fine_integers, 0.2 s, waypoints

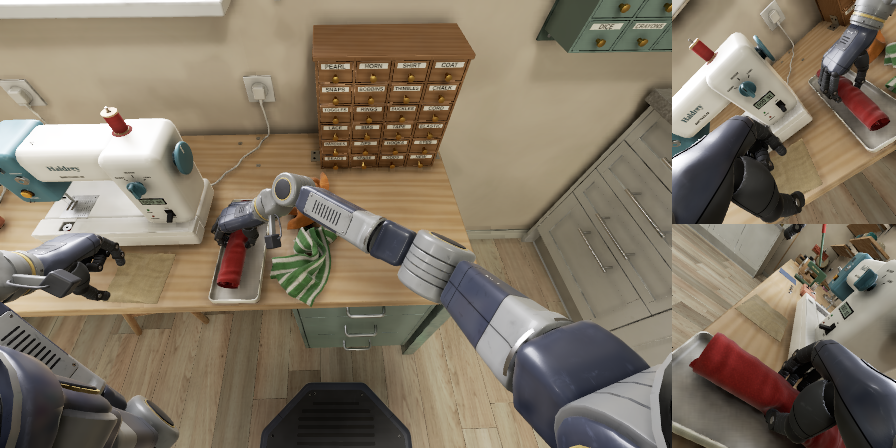R 481 243 281, -1 24 -97, 0 97 24, 37, tips 16 22 124, 21 74 126, 4 74 125, -13 73 121, -27 69 109. L 328 399 419, 0 0 -100, -100 0 0, 32, tips 15 -14 125, 15 -79 126, 6 -43 74, -10 -41 66, -22 -39 59. Base. Head 0 55. Camera 105 2 904, 57 0 -82, 0 -100 0
48142,24315,28137,2,-31128,-3719,3675,1556,2201,12407,2111,7376,12565,430,7377,12546,-1281,7290,12129,-2718,6893,10911,32836,39909,41907,-22167,22260,-6,3169,1505,-1445,12452,1519,-7896,12564,617,-4330,7432,-962,-4050,6579,-2159,-3907,5915,0,0,0,7,9609

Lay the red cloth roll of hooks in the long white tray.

48183,23748,27797,-2,-31287,-2972,2216,1642,3879,12010,2026,6402,12371,374,6887,12448,-1263,7135,12173,-2797,6976,10911,32832,39921,41884,-22164,22259,-1,3200,1513,-1456,12456,1524,-7847,12567,614,-4315,7407,-969,-4065,6552,-2140,-3947,5907,-15,9,-1,14,9605
